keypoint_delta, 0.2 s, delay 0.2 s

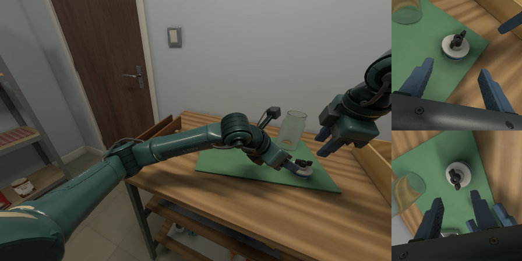R 332 225 317, 8 94 34, -36 35 -86, 40. L 252 282 328, 79 58 22, 27 -1 -96, 66. Base. Camera 1198, 0 50 87, 100 0 0

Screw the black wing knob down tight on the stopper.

done
